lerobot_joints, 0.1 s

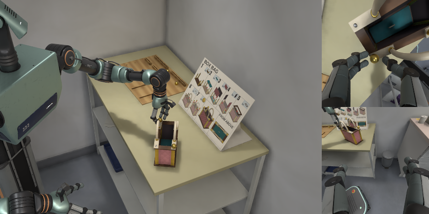R joints -21 46 137 70 -48 60, 412 -152 216, 50 71 -50, 82 -58 0, 126, tips 0 -75 146, 12 74 147, -12 74 147. L joints 7 49 105 51 -106 89, 433 440 137, 0 0 -100, -23 -97 0, 31, tips 0 24 145, 12 -24 147, -12 -23 146. Torso joints 804. Base. Camera 935 -774 1251, -30 73 -62, 92 39 1
{"right_j1.pos": -21.0, "right_j2.pos": 45.6, "right_j3.pos": 136.5, "right_j4.pos": 69.7, "right_j5.pos": -48.3, "right_j6.pos": 60.2, "right_grip.pos": 100, "right_thumb_x.pos": 0.0, "right_thumb_y.pos": -74.9, "right_thumb_z.pos": 145.6, "right_index_x.pos": 11.5, "right_index_y.pos": 73.7, "right_index_z.pos": 146.7, "right_middle_x.pos": -11.5, "right_middle_y.pos": 73.7, "right_middle_z.pos": 146.7, "left_j1.pos": 6.9, "left_j2.pos": 49.2, "left_j3.pos": 105.4, "left_j4.pos": 51.4, "left_j5.pos": -106.5, "left_j6.pos": 88.7, "left_grip.pos": 24, "left_thumb_x.pos": 0.0, "left_thumb_y.pos": 24.3, "left_thumb_z.pos": 145.1, "left_index_x.pos": 11.5, "left_index_y.pos": -23.5, "left_index_z.pos": 146.5, "left_middle_x.pos": -11.5, "left_middle_y.pos": -23.3, "left_middle_z.pos": 146.1, "t1.pos": 804.3, "forward.pos": 0.0, "left.pos": 0.0, "turn_left.pos": 0.0}

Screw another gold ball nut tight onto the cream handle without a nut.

{"right_j1.pos": -21.0, "right_j2.pos": 45.6, "right_j3.pos": 136.5, "right_j4.pos": 69.7, "right_j5.pos": -48.3, "right_j6.pos": 60.1, "right_grip.pos": 100, "right_thumb_x.pos": 0.0, "right_thumb_y.pos": -74.9, "right_thumb_z.pos": 145.6, "right_index_x.pos": 11.5, "right_index_y.pos": 73.6, "right_index_z.pos": 146.8, "right_middle_x.pos": -11.5, "right_middle_y.pos": 73.6, "right_middle_z.pos": 146.8, "left_j1.pos": 6.8, "left_j2.pos": 49.3, "left_j3.pos": 105.5, "left_j4.pos": 51.5, "left_j5.pos": -106.4, "left_j6.pos": 88.8, "left_grip.pos": 26, "left_thumb_x.pos": 0.0, "left_thumb_y.pos": 26.1, "left_thumb_z.pos": 145.0, "left_index_x.pos": 11.5, "left_index_y.pos": -24.1, "left_index_z.pos": 147.3, "left_middle_x.pos": -11.5, "left_middle_y.pos": -24.3, "left_middle_z.pos": 146.8, "t1.pos": 804.3, "forward.pos": 0.0, "left.pos": 0.1, "turn_left.pos": 0.0}
